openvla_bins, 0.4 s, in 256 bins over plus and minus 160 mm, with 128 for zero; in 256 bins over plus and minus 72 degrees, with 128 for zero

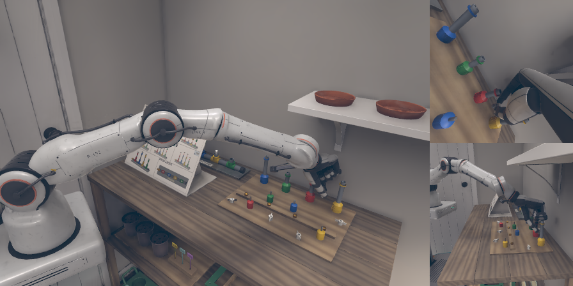R 403 174 1000, 44 83 34, 38 -52 77, 0, tips 21 52 177, 23 81 178, 9 62 98, -14 57 87, -30 57 79. Base. Camera 639, 2 -91 -41

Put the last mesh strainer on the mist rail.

92 103 76 127 117 124 1 128 128 128 128 128 128 128 129 124 127 129 126 127 129 125 128 128 128
